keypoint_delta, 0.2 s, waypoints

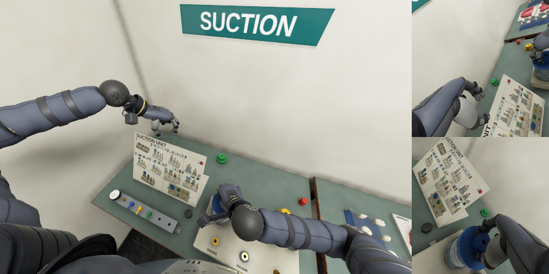R 69 561 181, -1 100 2, -11 -2 99, 30, tips 1 24 122, 25 65 125, 6 72 125, -10 43 56, -22 42 51. L -154 391 388, 0 100 0, -88 0 -48, 34, tips 15 -22 125, 24 -71 125, 7 -71 126, -10 -41 65, -21 -39 60. Base. Camera 1542, 0 73 69, 100 0 0

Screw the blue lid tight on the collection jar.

R505498502498499508502501483t498500500i500500499m500500499r500500500l500500500 L502500502503500502495500497t500500500i500500500m500500500r500500499l500500500
